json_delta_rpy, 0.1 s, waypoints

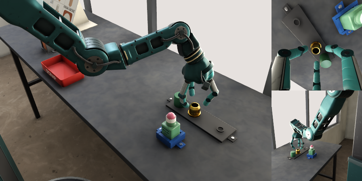R 596 -73 75, -1 0 -100, -71 70 1, 58, tips 0 -37 152, 32 19 153, -32 19 152. Base. Camera 206 -698 667, 23 77 -60, 94 -33 -6

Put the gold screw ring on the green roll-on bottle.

{"arm": {"position": {"x": 0.9, "y": 0.2, "z": -3.4}, "rotation": {"roll": 0.0, "pitch": -0.3, "yaw": 0.0}, "grip": 0.38, "thumb": {"thumb_x": 0.0, "thumb_y": 0.5, "thumb_z": -0.2}, "index": {"index_x": -0.1, "index_y": -0.1, "index_z": -0.1}, "middle": {"middle_x": 0.1, "middle_y": -0.1, "middle_z": -0.1}}, "base": {"forward": 0.7, "left": 0.0, "turn_left": 0.0}}
